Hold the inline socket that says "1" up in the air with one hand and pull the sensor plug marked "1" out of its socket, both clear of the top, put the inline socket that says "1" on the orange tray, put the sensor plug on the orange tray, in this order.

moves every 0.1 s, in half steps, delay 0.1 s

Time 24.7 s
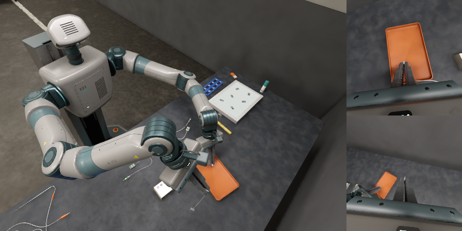C550 R537643297554583485445521419005e430634314 L567719355520591463413499451007e532672461

hold
hold
hold
hold
hold
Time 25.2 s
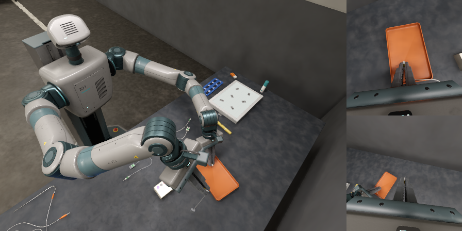C550 R537643297554583485445521419005e430634314 L567719355520591463413499451007e532672461

hold
hold
L497498503500500500513
R498502504
R501508507500498500500 L497496503500500500506
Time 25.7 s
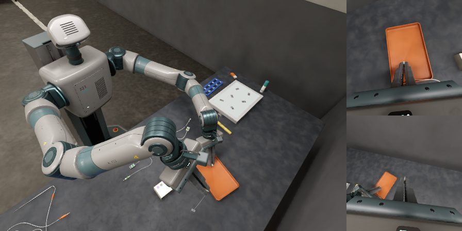C550 R537643297554583485445521419005e430634314 L567719355520591463413499451015e532672461

R505516512 L498484504
R510526518500498503500 L499466508499500498510
R516538526498498504500 L504436520
R521548532497498505500 L508412535500500500523
R525562539497498505500 L520398556
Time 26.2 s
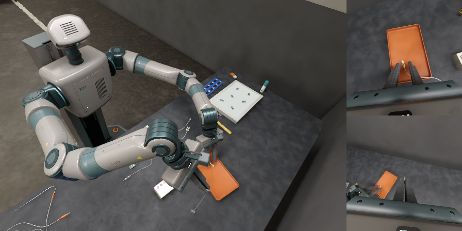C550 R539647299553584486446520418005e431636314 L567715356521591463413500451031e533670462

R530572545497498505500e527532514 L530394571500502500525
R535586552496498508500 L540396586
R540596558495496509500 L545398592500502500525
R544606565495496509500 L549400597
R546614568495496509500 L550402594500500500517
